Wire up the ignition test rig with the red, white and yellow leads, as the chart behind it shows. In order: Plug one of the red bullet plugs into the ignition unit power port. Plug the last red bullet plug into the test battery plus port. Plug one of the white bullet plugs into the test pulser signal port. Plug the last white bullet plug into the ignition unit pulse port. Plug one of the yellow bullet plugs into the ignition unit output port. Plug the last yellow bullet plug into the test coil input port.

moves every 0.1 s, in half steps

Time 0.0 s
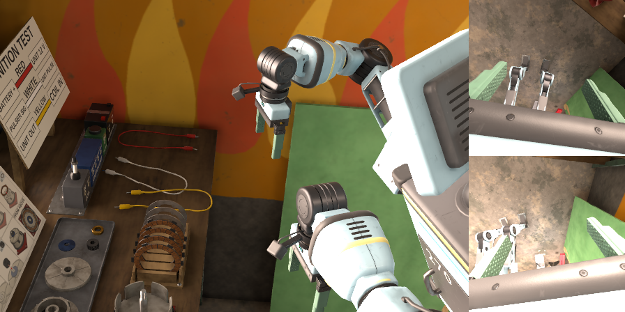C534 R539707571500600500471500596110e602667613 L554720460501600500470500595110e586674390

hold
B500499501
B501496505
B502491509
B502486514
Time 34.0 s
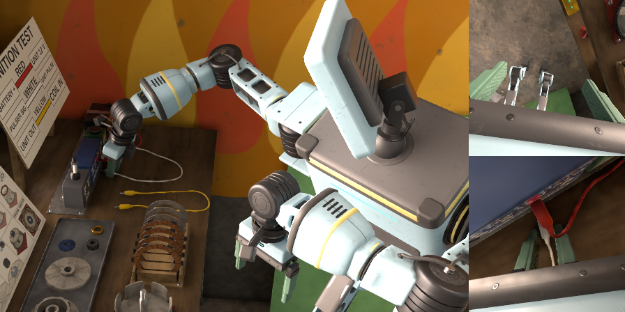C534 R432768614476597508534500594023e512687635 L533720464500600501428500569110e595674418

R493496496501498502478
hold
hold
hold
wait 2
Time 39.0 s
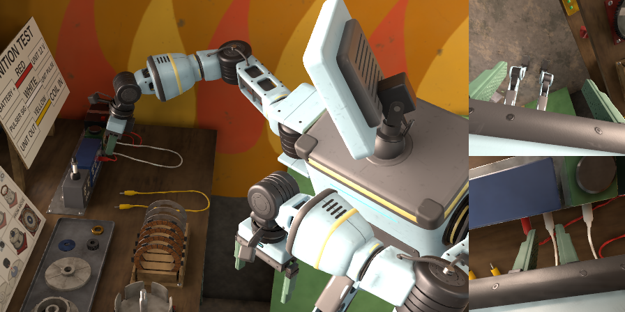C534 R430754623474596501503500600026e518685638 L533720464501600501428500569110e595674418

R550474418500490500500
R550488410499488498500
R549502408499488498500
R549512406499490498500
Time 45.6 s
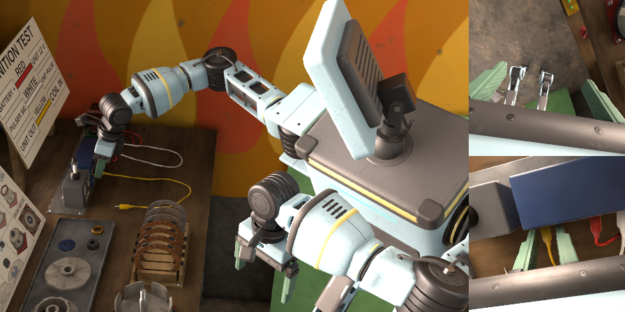C534 R425759601474597500503501600026e507688632 L533720464501600501428500569110e595674418

hold
R504490499
R511474495500498500500e511504509
R524464482500494500500e516498512
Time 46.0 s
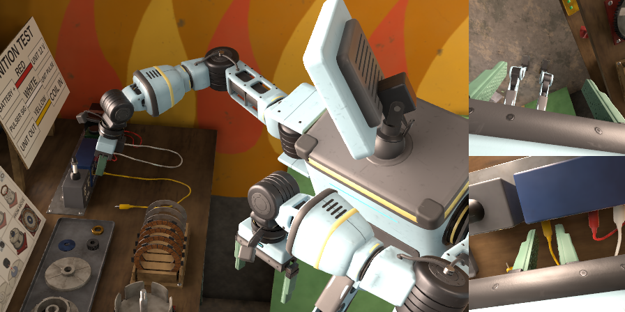C534 R427755600474597500502501600026e508688633 L533720464501600501428500569110e595674418

R540464461500490500500e518490511
R552472444500488500500e518492511
R554486436500488500500
R552502432500488500500
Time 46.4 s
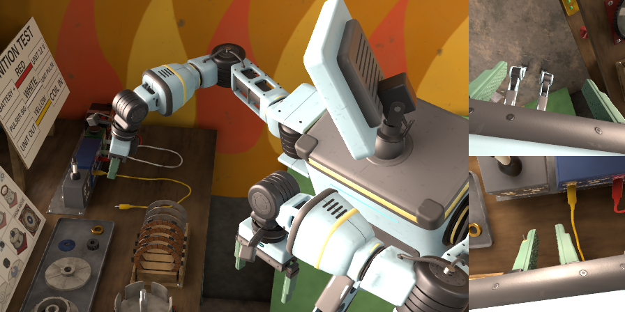C534 R438751587474597498493500600026e512687635 L533720464501600501428500569110e595674418

R554516431499488498500
R545522442499488498500
R534524460500490500500
R519518480500494500500
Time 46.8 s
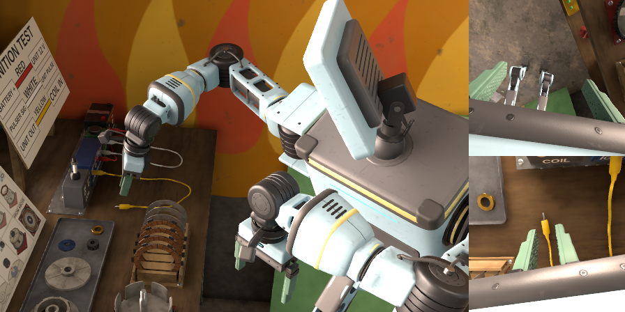C534 R446755577474597496486500599026e511686634 L533720464501600501428500569110e595674418

R508510491
hold
R500500500
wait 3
R498498501
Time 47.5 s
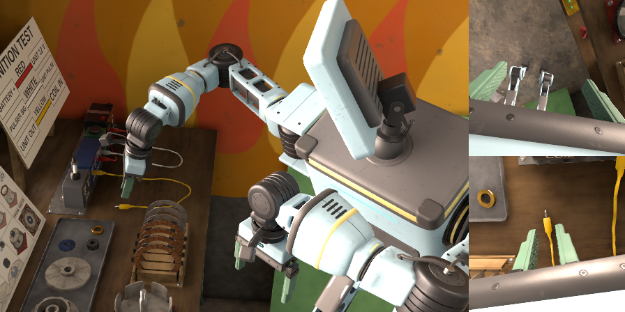C534 R447756576475597496485500599026e511686634 L533720464501600501428500569110e595674418

hold
hold
R499500498
hold
R500502500
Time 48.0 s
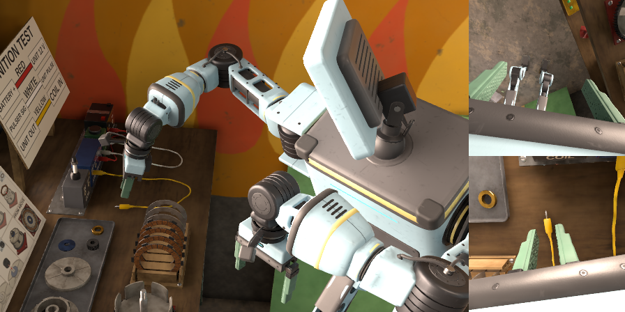C534 R447756575475597496485500599026e510686634 L533720464501600501428500569110e595674418

R500516500500504500500
R500530500500508500500
R500540500500508500500
R502542499500508500500
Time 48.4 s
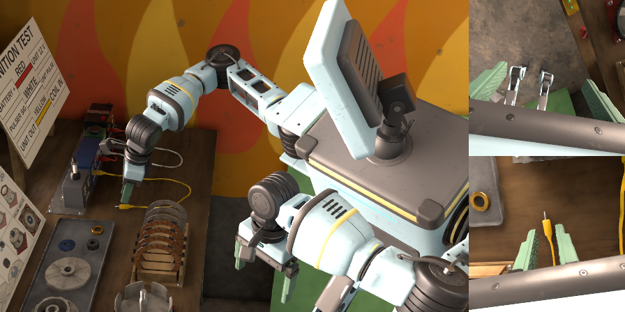C534 R447761575475597497489500599026e509687633 L533720464501600501428500569110e595674418

R502536499e493512496
R500526500
R500516500
R500510500
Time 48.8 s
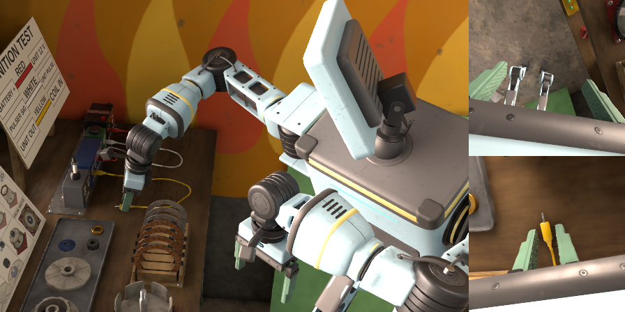C534 R447767576475597498491500600026e507689632 L533720464501600501428500569110e595674418

hold
hold
R500500500500500500474
hold
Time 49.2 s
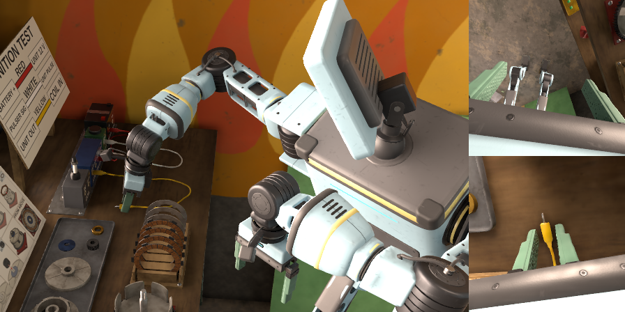C534 R447768575475597498491500600020e507689632 L533720464501600501428500569110e595674418

hold
hold
hold
hold
R500478500500502500500
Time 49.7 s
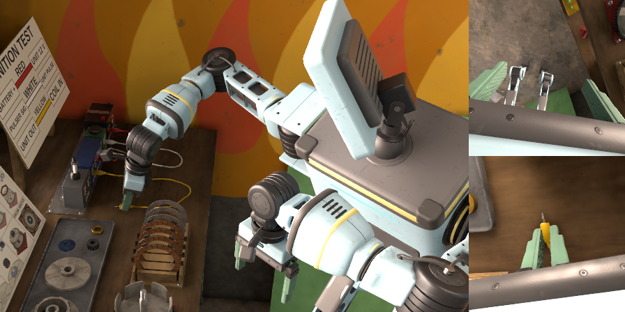C534 R447768575475597498492500600011e507689632 L533720464501600501428500569110e595674418

R498454501500504500500
R491436499500508500500
R478434496500510500500
R455466495500512500500
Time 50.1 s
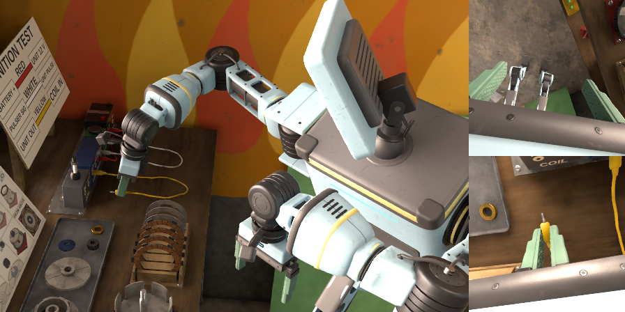C534 R443755575474597499498500600011e508688632 L533720464500600501428500569110e595674418

R435504493500512500500
R440522495500508500500
R458524500500504500500
R482514501
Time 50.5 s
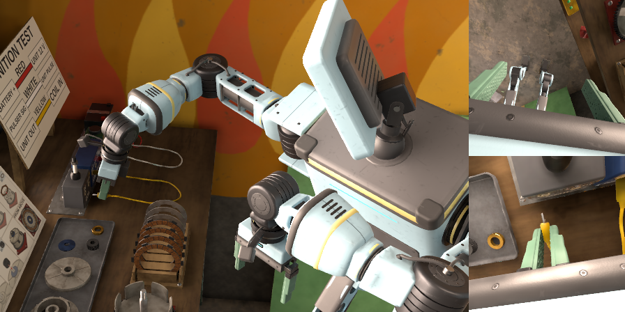C534 R432759574475597500503500600011e501691627 L533720464501600501428500569110e595674418

hold
R500500500
hold
R498500501500502500500
R492500507
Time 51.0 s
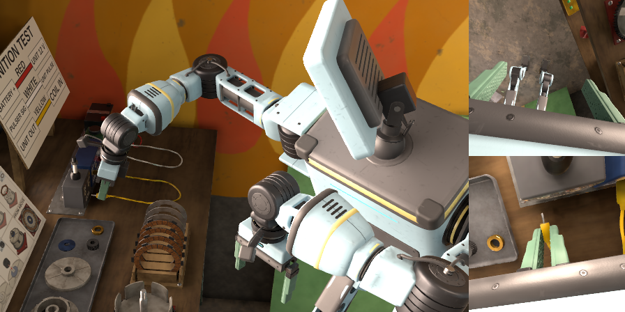C534 R432759575475597500504500600011e500691626 L533720464501600501428500569110e595674418

R483498513
R482500510
R484500503
R488500502
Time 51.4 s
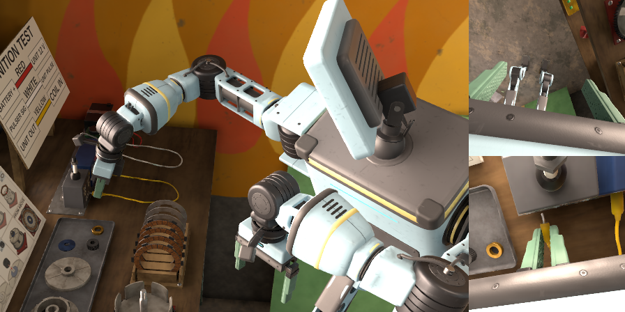C534 R429759576475597500504501600011e499692626 L533720464501600501428500569110e595674418

R490498501
R488498502
R485500500
R482500501
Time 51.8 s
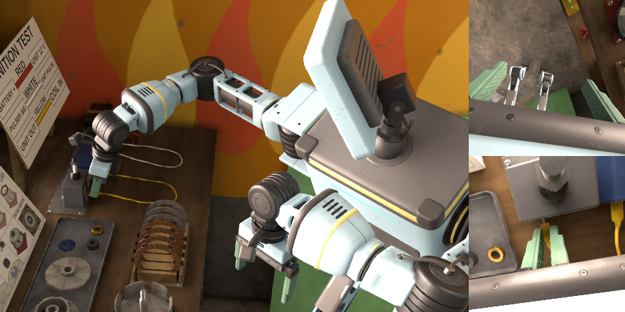C534 R427759576475597500504500600011e498692624 L533720464500600501428500569110e595674418

R477500501501502502500
R475502501
R471502502
R471502502
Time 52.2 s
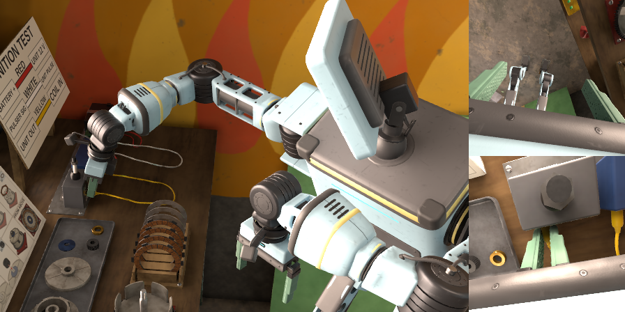C534 R424759577477597501504500600011e496694622 L534720464500600501428500569110e595674418

R482502501
R490502501500500506500
R501502502
R502502501
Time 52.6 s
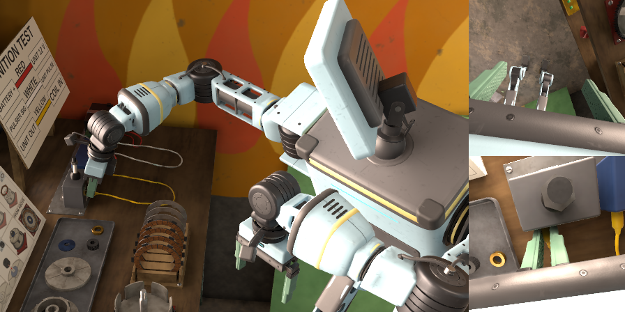C534 R424759577475597501504500600011e497693623 L533720464501600501428500569110e595674418

hold
R502500499
hold
R502500499500500500515
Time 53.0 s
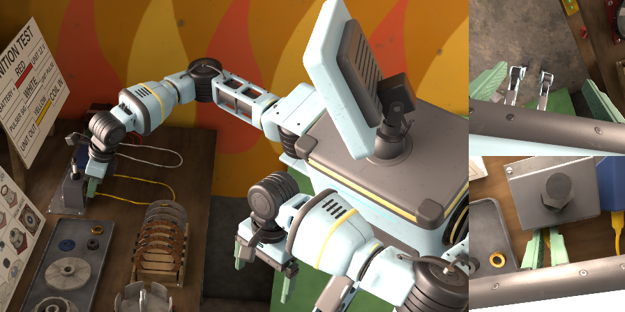C534 R424759577474597501504500600012e497693623 L533720464501600501428500569110e595674418

hold
hold
hold
R500498500
R506480500
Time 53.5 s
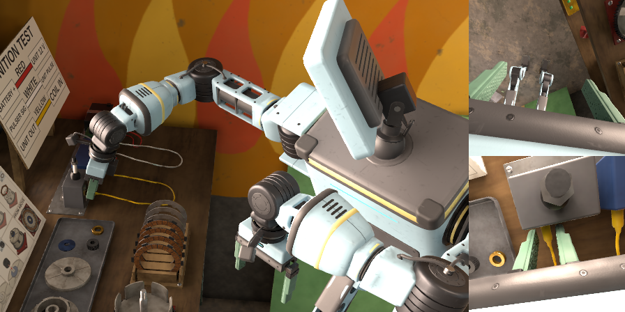C534 R425759577474597501504500600026e497693624 L533720464501600501428500569110e595674418

R515460500
R534442500
R549430498500500500540e529488527
R560430498500500500540e531490526
